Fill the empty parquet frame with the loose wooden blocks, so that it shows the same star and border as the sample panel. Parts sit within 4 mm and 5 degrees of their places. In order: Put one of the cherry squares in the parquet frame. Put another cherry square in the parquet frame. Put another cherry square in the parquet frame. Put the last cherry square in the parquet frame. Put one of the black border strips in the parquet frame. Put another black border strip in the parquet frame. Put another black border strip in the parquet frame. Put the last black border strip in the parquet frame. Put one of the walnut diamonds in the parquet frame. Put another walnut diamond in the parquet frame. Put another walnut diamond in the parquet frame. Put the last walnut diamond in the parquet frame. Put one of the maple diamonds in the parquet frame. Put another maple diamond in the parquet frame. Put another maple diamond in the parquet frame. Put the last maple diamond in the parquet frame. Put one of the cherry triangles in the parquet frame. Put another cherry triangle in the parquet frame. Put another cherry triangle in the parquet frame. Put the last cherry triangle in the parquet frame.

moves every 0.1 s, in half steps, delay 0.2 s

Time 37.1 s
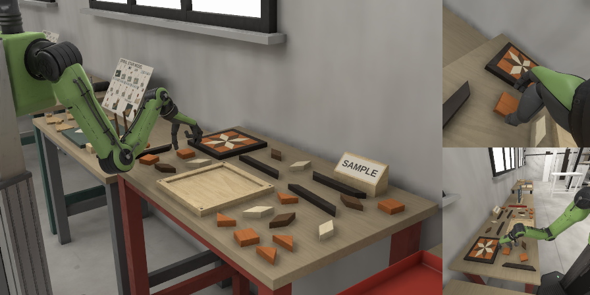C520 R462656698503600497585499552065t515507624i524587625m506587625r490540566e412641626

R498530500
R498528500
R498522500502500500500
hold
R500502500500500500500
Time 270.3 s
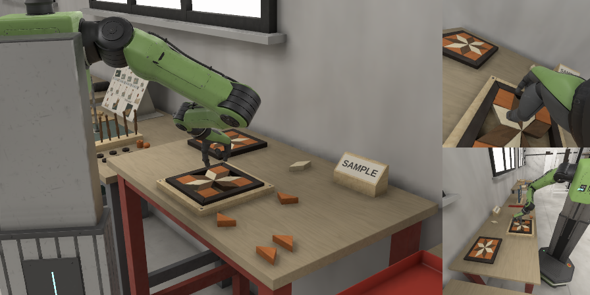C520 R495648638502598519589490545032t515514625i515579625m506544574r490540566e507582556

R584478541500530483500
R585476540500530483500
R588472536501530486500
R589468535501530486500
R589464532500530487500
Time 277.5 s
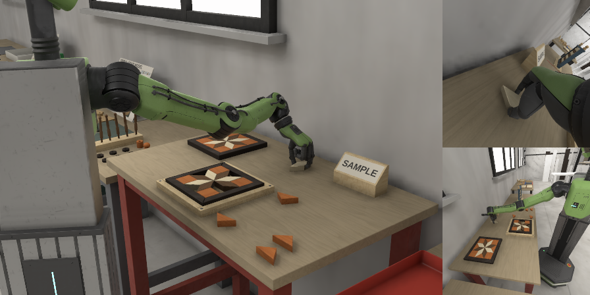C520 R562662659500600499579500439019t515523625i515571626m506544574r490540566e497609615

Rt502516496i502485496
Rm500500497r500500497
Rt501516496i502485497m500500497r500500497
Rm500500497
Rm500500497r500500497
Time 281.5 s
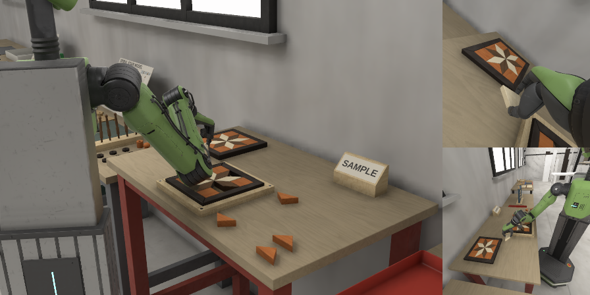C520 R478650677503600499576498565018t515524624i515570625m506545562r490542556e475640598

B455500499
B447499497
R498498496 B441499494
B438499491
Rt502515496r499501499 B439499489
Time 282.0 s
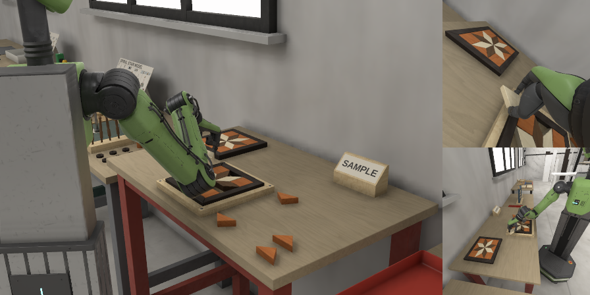C520 R484650651503600499579498562018t515524624i515570625m506545562r490542556e478640570

B443499489
B450499489
B460499491
B472499494
B486498496
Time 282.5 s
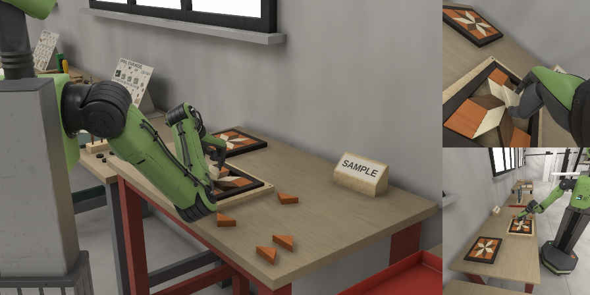C520 R489650616503600499581498558018t515524624i515570625m506545562r489543555e479640538

hold
hold
R503508502 B500500500
R506510494500502500500
R508510491
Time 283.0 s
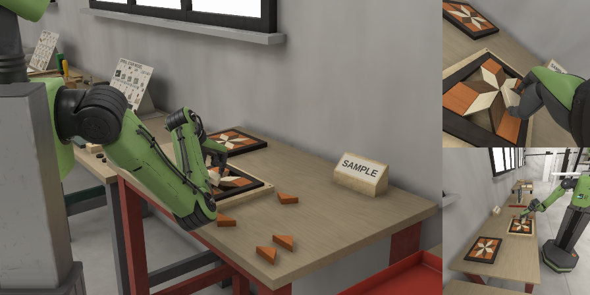C520 R489651611503600499582498558018t515524624i515570625m506545562r489543555e479640534

R508510495501502498500
R506508499
R501504498
R498500499
hold
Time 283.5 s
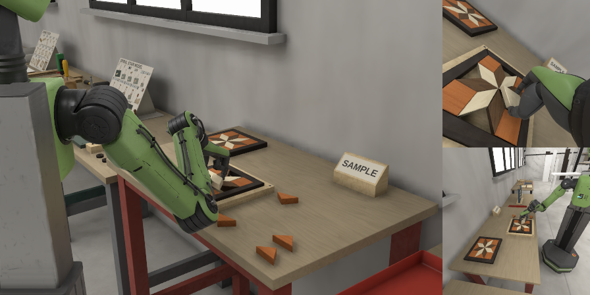C520 R491653610504600499582498556018t515524624i515570625m506545562r489543555e480640531

hold
R501504503
R502508501
R500512500500500500500
R500512500
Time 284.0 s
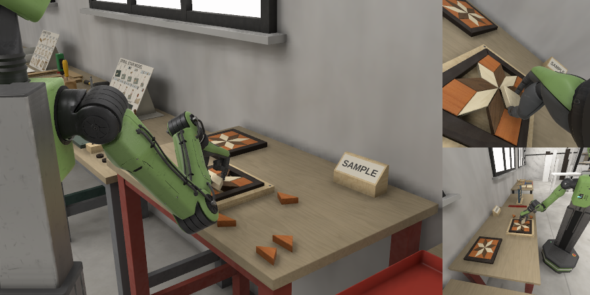C520 R491654610503600499582498557018t515524624i515570625m506545562r489543555e480641531

R500508500
R500504500500500500500
hold
R498500499
Rt501513497
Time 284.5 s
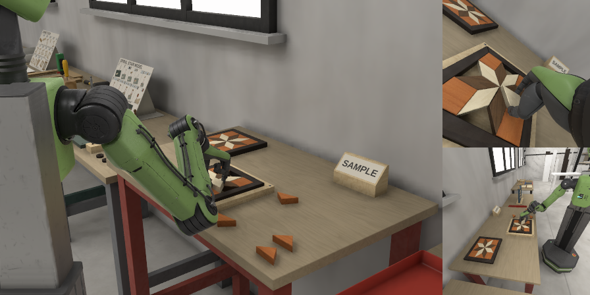C520 R491656610503600499582498557018t516524624i515570625m506545562r489543555e479641530

Rt500506499i500493499
Rt500499500i500501500
Rt500498500i500502500
Rt500497500i500503500
Rt500497500i500503500
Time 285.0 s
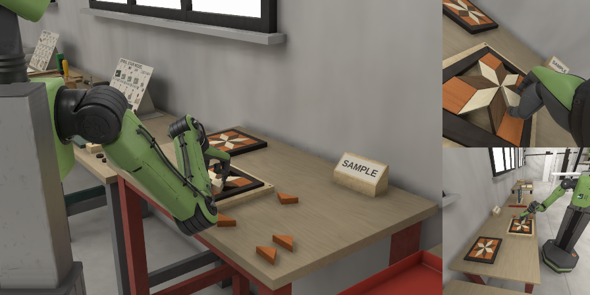C520 R491656610503600499582498557021t515523624i515572626m506545562r489543555e479641530

Rt500495500i500504500m500499503r500499503
Rm500499506r500499505
hold
Rm500500506r501499505
Rm500500506r501499505
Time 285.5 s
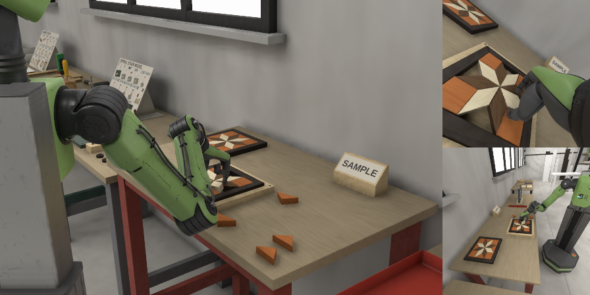C520 R491656610503600499582498557028t515517624i515577626m506544568r489542560e479641530

hold
Rm500500503r500499503
Rr500499502
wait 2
R500492500
R500482500
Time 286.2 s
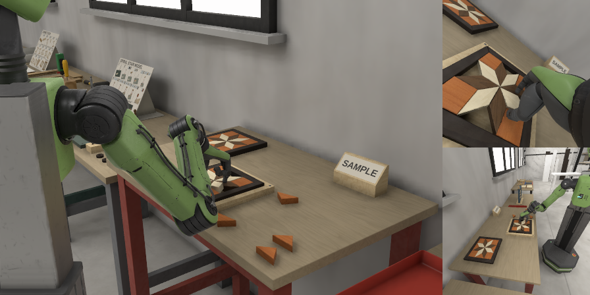C520 R491656610503600499582498557028t515517624i515577626m506544574r490540566e479641530

R499474502501500498500
R500470500499500497500
R500476500
hold
hold
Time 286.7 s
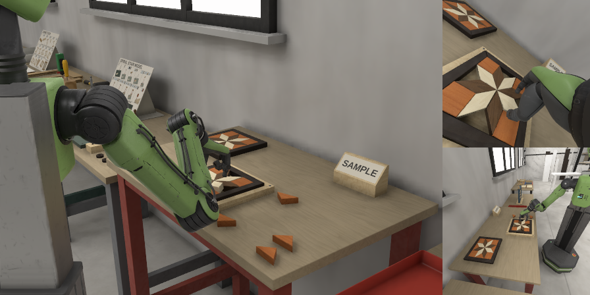C520 R491650610504600499582497557028t515517624i515577626m506544574r490540566e480640533

R501502498t500501500i500499500
R504506493t500509500i500490500
R506510490499500497500t500512500i500487500
R506514490t499511500i500487500
R504516493t500509500i500493500
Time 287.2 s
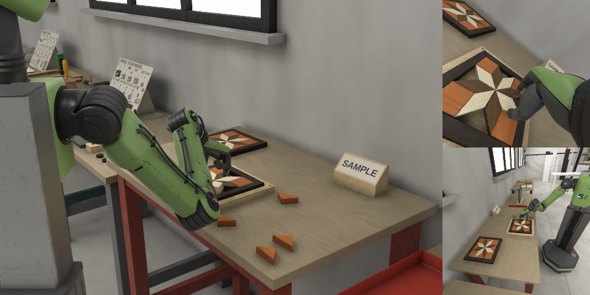C520 R492651609505600499582496557017t515524624i515569626m506544574r490540566e481640531

R501512498t500503500i500495500
R500504500t500503500
Rt500501499i501495499
Rt500502500i500500499
Ri500501500
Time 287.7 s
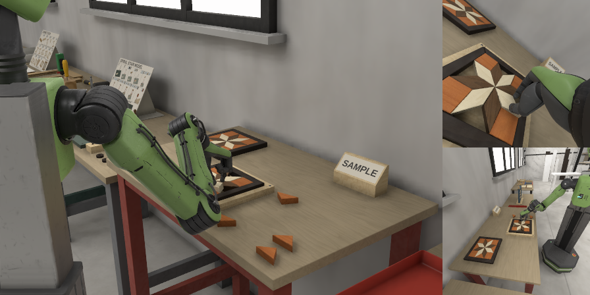C520 R492653608506600499582496557005t515532624i516560626m506544574r490540566e481640529

hold
hold
R500504500
R500506500
R500508500
R500510500
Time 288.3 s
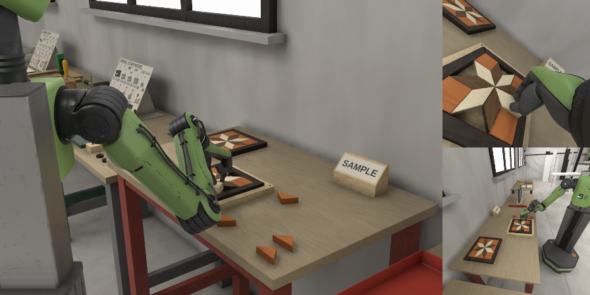C520 R492653608506600499582496557004t515533624i516561626m506544574r490540566e481640529

R500512500
R500510500502500501500
R500508500
R500506500
R500504500
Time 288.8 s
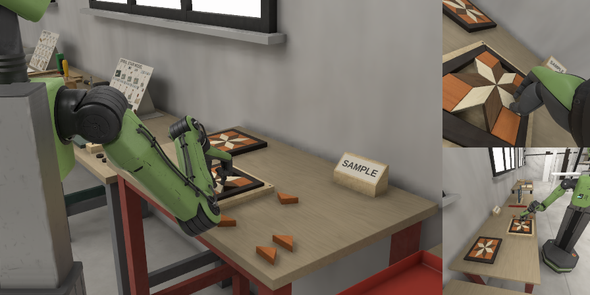C520 R492656608505600499582496557004t515533624i516561626m506544574r490540566e481641528

hold
hold
R500494500
R500484500498500499500
R500472500499500497500
R499462502499500497500t500496500i500504500
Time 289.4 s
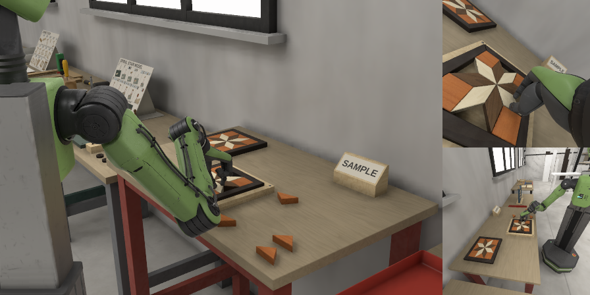C520 R492655608505600499582496557004t515533624i516561626m506544574r490540566e481640528

R500456500499500497500t500488500i500512500
R500454500499500497500t500484500i500516500
R500458500499500497500i499512500
R500464500
R500480500498500499500t500498500
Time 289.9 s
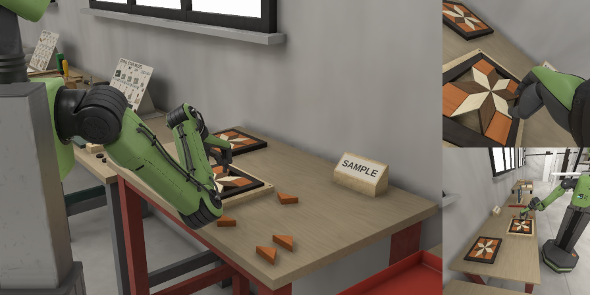C520 R492644608508600499582494557026t515519624i515575626m506544574r490540566e483638534

R500492500
hold
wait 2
Rt500497501i501505501m500500505
Rt500488501i503513501m499501521
Rt500479500i505523500m498522542
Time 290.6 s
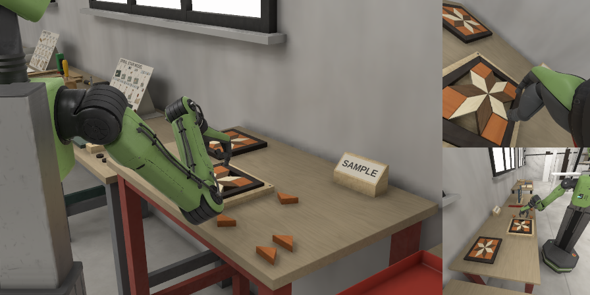C520 R492641608509600498582494557029t515516625i515578626m506544575r490540566e483637536

Rt500478498i506522498m499555544
Rt500482497i506513498m501554528
Ri504506498m502540509
Rt500495499m501518500
hold
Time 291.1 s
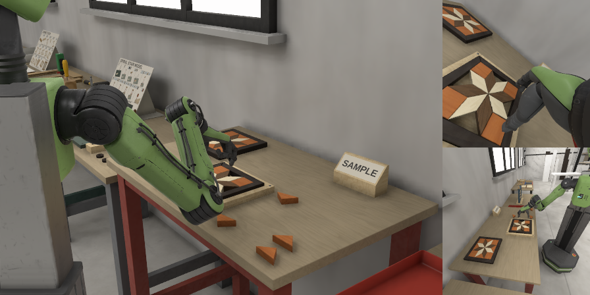C520 R492641608509600498582494557095t515490623i523601626m506598626r490540566e483637536

hold
hold
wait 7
R512504500500506500500t500511502i501497500m500494500
R525510501502514501500t500517502i501491500m500488500
R541516502503522502500m500488500
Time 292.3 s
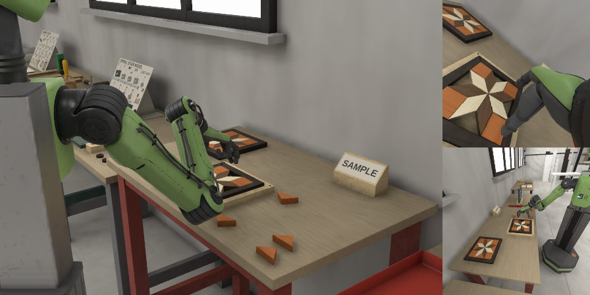C520 R493641608508600498582494556096t515488623i523601626m506606625r490540566e483636536

R555522503503530502500t500510500m500488500
R562524503503536502500t500508499i500494499m500488500
R563524501503536502500t500503499i500491499m500495500
R564522499505536503500t500504500i500497500m500495500
R559522499506534501500i500496500
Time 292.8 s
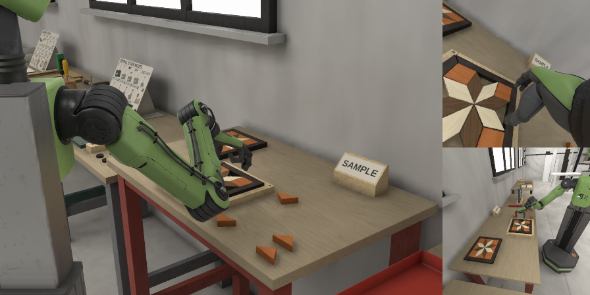C520 R506647609506600499594495533065t515508624i524589626m506587625r490540566e488633535

R546518498504526500500t500505500i500499500
R533514497503518499500t500501500i500497500
R517506496t500503500i500499500m500498500
Rt500498500m500499500
R498500499500500500500
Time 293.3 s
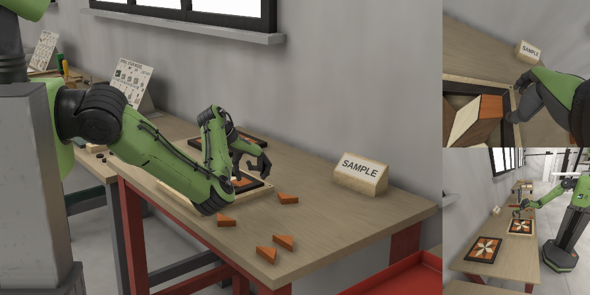C520 R518652609504600501599496509057t515512624i524584625m506584625r490540566e490631536

hold
B500500499
B505500489
B515500472
R502500501 B524499454
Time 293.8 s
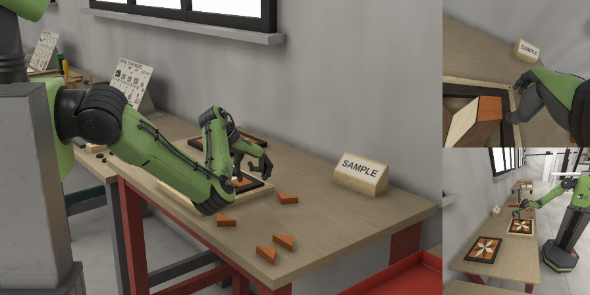C520 R518652608504600501600496509058t515510624i524583626m506583625r490540566e491631535

B529499443
R502502501 B530498442
B527499449
B519499465
B508500484
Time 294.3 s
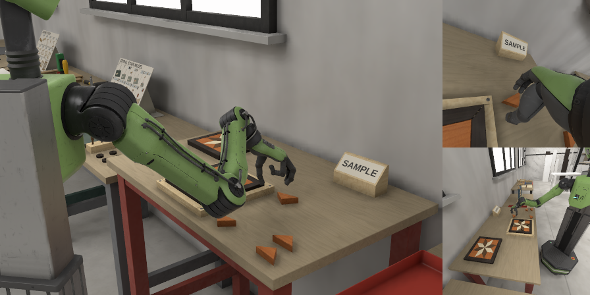C520 R539652597505600500599496490058t515510624i524583626m506583625r490540566e499631530

R498498499
hold
hold
hold
hold
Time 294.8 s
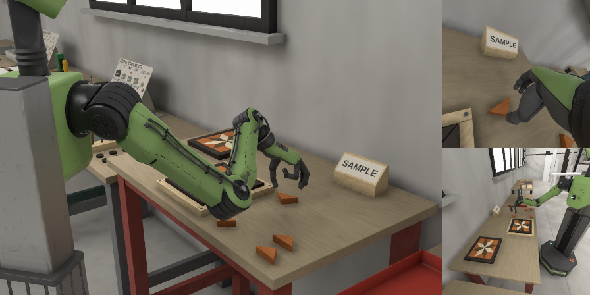C520 R543652593504600500599496486058t515510624i524583626m506583625r490540566e500631529

hold
hold
R500496500
R500484500e500484500
R500466500e500466500
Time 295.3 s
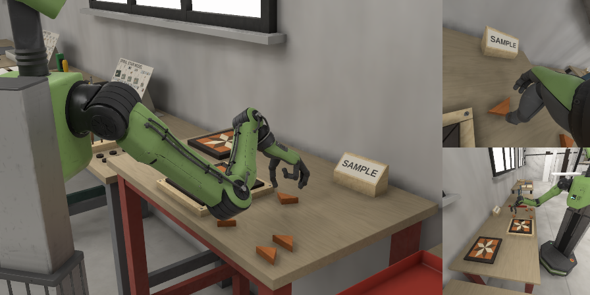C520 R543652594504600500599496486058t515510624i524583626m506583625r490540566e500630529

R498458499e500456500
R498462499e498460499
R500474500e500472500
hold
R500498500
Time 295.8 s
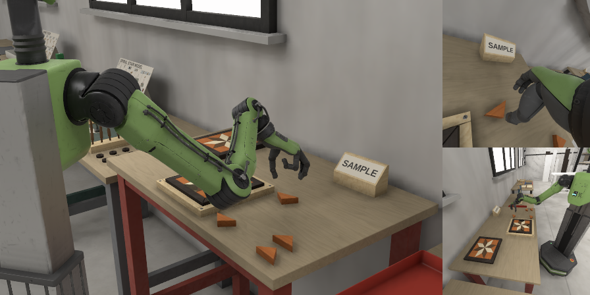C520 R543643594504600500599496486058t515510624i524583626m506583625r490540566e500621529

hold
hold
hold
R499510502
R499522502
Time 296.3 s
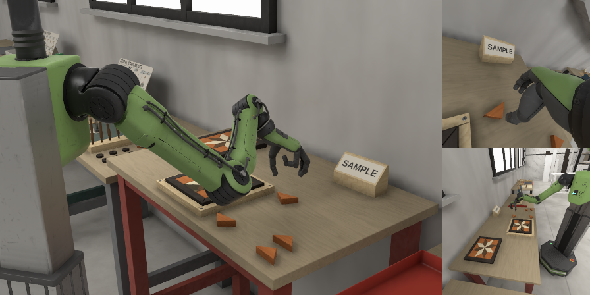C520 R543642594504600500599496486058t515510624i524583626m506583625r490540566e500621529

R499538502502498501500
R499548502504498501500
R497544501
R497530501501500503500
R499514502
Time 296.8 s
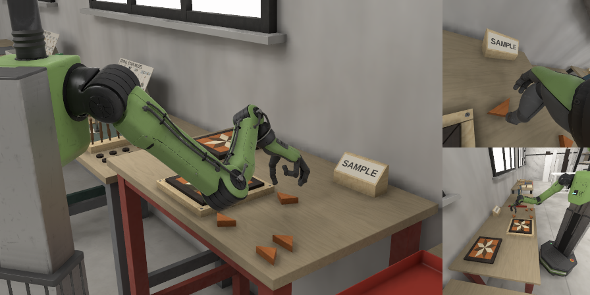C520 R543652594503600502599497487058t515510624i524583626m506583625r490540566e497624527

hold
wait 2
R500508500503500499500
R499520502
R498530499502500501500
R498534499501500503500
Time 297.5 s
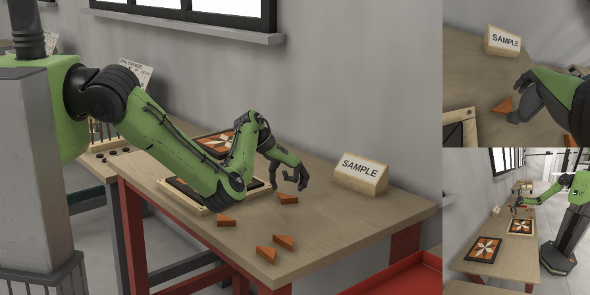C520 R543655594503600503599498487058t515510624i524583626m506583625r490540566e496625526

R500530500
R500520500502500501500
R500510500
hold
hold
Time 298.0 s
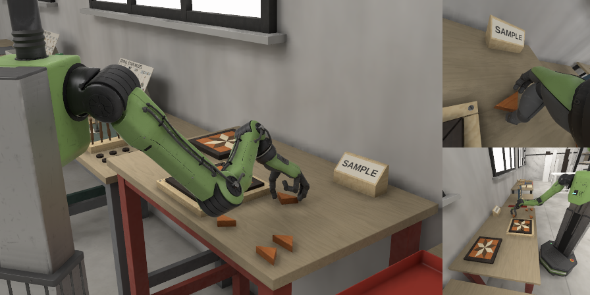C520 R543662594501600505599500487058t515510624i524583626m506583625r490540566e495626525

Rt500504500i500496500m500496500
Rt500512500i500488500m500488500
Rt500512500i500488500
Rt500511500i500488500m500489500
Rt500498500i500494500m501495500
Rt500500499i499498499m501499499
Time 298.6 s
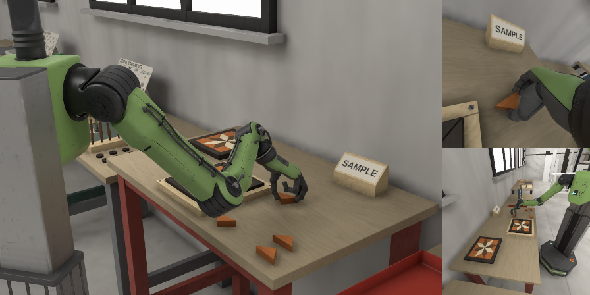C520 R543662594501600505599500487038t515519625i524573626m506573625r490540566e495626525

Rt501506499i499497499m500499499r500500499
Rt501512498i499495498m500497498r500500497
Rt501513498i499494499m500496499
Rt501513498i499492499m500494499r500500497
Rr500500497
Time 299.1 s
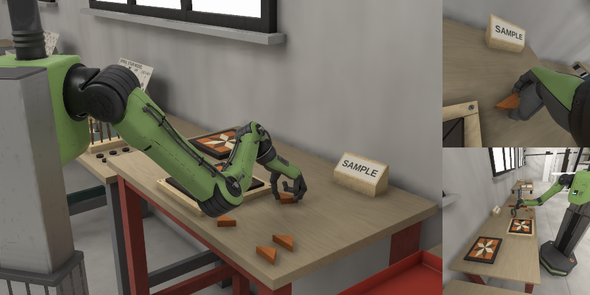C520 R543662594501600505599500487035t515520624i525571625m506570625r490540564e495626525

Ri498491498
Rt500510498r500500497
R500498500
R499486502498500499500r500501497
R497468503499498497500
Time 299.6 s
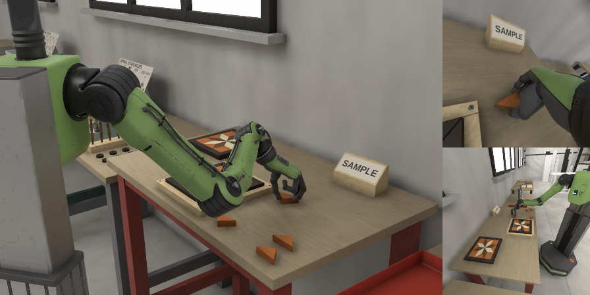C520 R543662594501600505599500487032t515522624i525571626m505567625r490540560e495626525

R487448513497488495500
R475438523497478495500m501498499r500501498
R458444537499470497500
R444458547500466500500
R439472551499464502500
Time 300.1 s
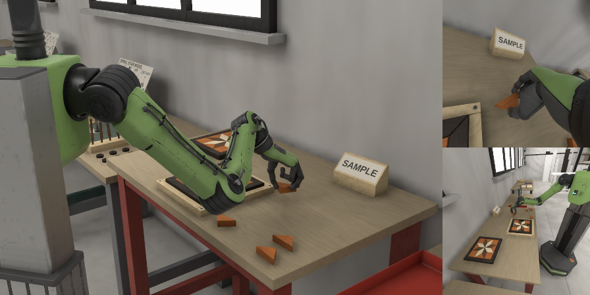C520 R540651598504600504600497499032t515522624i525571626m505567625r490542556e495625527

R436482552501462504500
R434490552501462503500
R432494551501462503500
R433498549501462503500
R431502549501464503500
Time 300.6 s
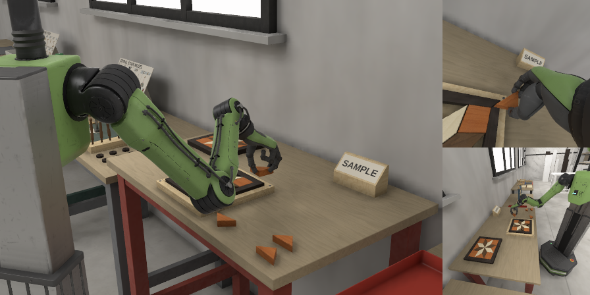C520 R523645611500600504594498533032t515522624i525571626m505568624r490542556e487630535

R430504546501464503500
R430506546502462501500
R428506545502462501500
R425506547500462500500
R423508546500462500500
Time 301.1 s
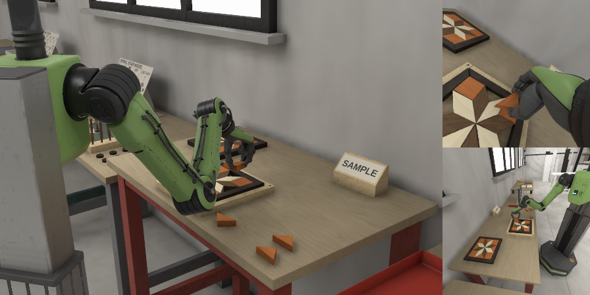C520 R504646623498600505577499563032t515522624i525571626m505568624r490542556e474635542

R424510544500464500500
R427514541501464498500
R435520537501466498500
R453526526499474497500
R472524516499482497500
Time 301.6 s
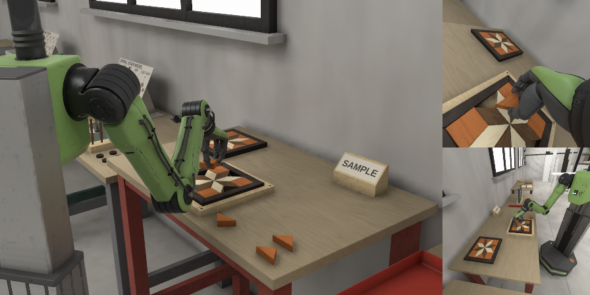C520 R485648634498600504551498586032t515522624i525571626m505568624r490542556e460638550

R487514506
R495504503
hold
R498500499500500500500
R500500500
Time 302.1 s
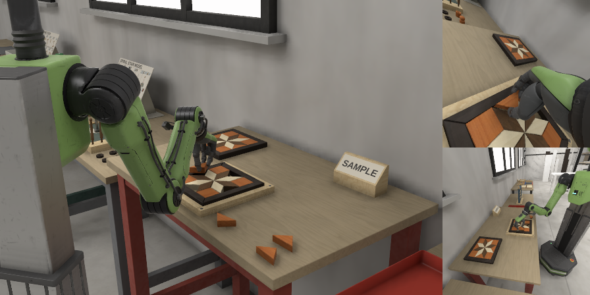C520 R479652637499600503541498591032t515522624i525571626m505568624r490542556e456638550

R500504500
R501508503499502502500
R500510500
R500510500t501510498i497491498r500501500
R500512500
R500510500
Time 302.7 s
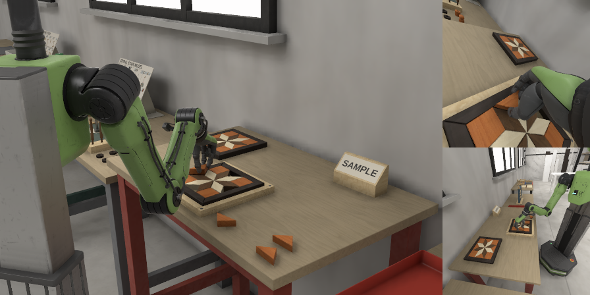C520 R479654637498600502542499591032t515522624i525571626m505568624r490542556e456638550

R500506500
hold
hold
Rt501508499i498493499m501499500
Rt500503500i499498500
Rt500499500i500501500m500501500
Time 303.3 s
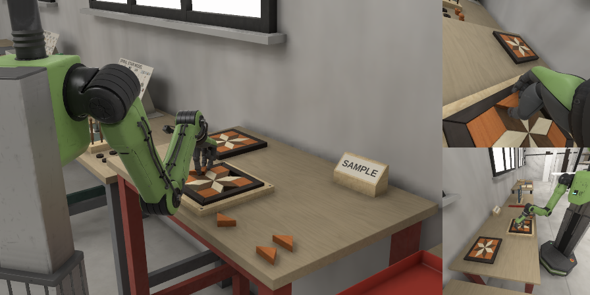C520 R479656638498600502542499591032t515522624i525571626m505568624r490543556e456639549

Rt500498500i500502500m500502500
Rt500497500i500503500m500504500
Rt500496500i500504500m500505500
Rt500493500i499507499m500511500r500498504
Rt500495500i499505499m501508500r500499505
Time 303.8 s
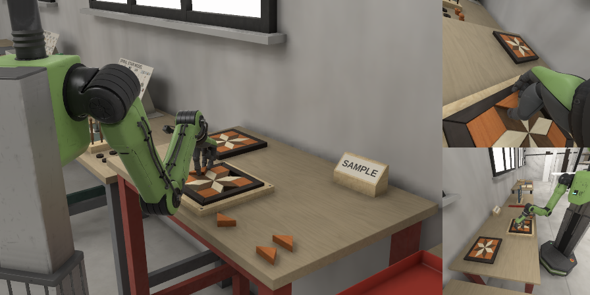C520 R479656638498600502542499591040t515519624i525575626m505571625r490543556e456639549

Rr500499505
Ri499500500r500499506
hold
Rr500499504
hold
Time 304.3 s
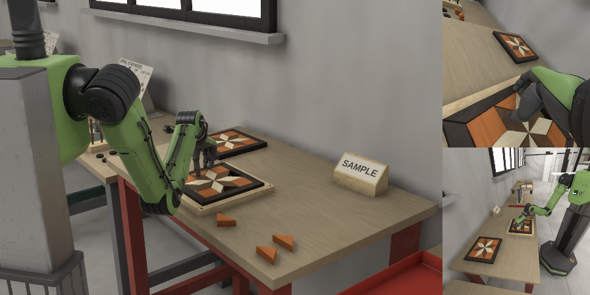C520 R479656638498600502542499591051t515514624i524580625m506579625r490541564e456639549

hold
E506508
E521531
E540560
E553579
E552577
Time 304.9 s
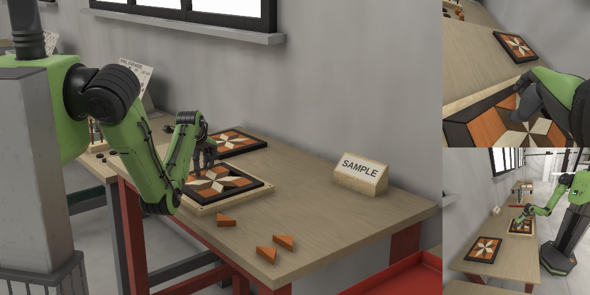C520 R479656638498600502542499591051t515514624i524580625m506579625r490540566e456639549

E537554
hold
hold
hold
hold
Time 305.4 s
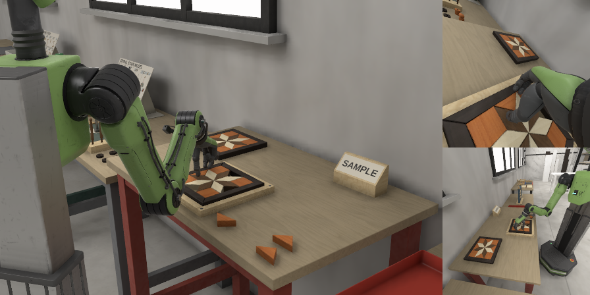C520 R479656638498600502542499591051t515514624i524580625m506579625r490540566e456639549

hold
hold
R498488499
R496476499499496497500t500504500i500497500m500497500
R487472498500486493500i500498500m500499500
R476476496499478490500t500503500i500497500m500498500
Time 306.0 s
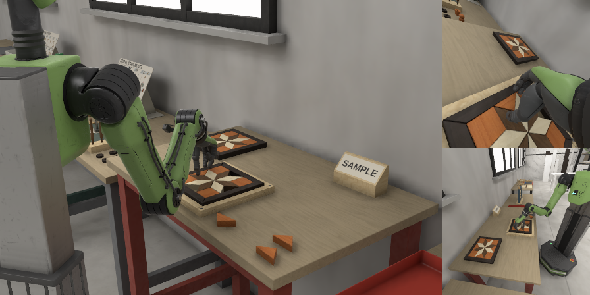C520 R479653637499600502541499591050t515514624i524579625m506579625r490540566e456638550

R468482493497472486500t500503500
R467492492496470488500t500507499i500496500m500497500r500500498
R467504492495470489500t500501500i500499500m500500501r499500500
R468512491495472489500t500498500i500501500m500500501r500500501
R474512492496480492500
